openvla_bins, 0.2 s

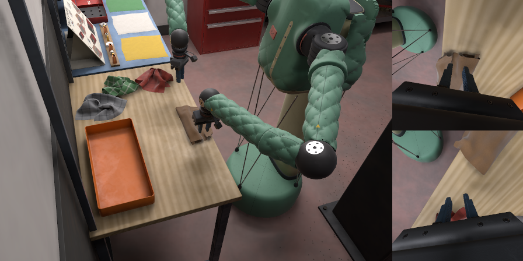R -80 -260 1707, -1 78 62, -37 57 -73, 28. L 33 -6 1526, -11 57 82, -95 18 -25, 24. Base. Camera 2011, 5 -69 -72

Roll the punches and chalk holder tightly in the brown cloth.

128 128 128 128 128 128 65 124 124 132 126 129 127 142 128 128 128
